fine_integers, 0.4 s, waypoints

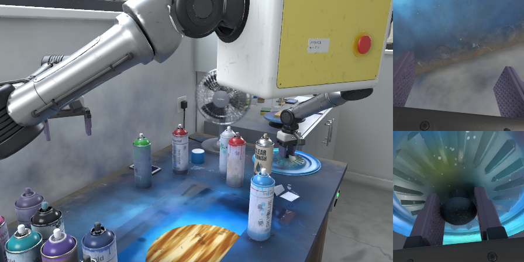R 502 -469 43, 5 -1 -100, 2 100 -1, 38. L 394 435 299, 0 0 -100, 0 100 0, 94. Base. Camera -509 492 579, 85 -43 -31, -45 -90 1
50172,-46932,4256,343,30916,-100,3753,39421,43498,29945,-4,31414,-3,9400,0,0,0

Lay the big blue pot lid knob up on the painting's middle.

48985,-45861,19595,-572,30940,-91,2900,39424,43507,29953,-5,31413,-2,9400,0,5,2
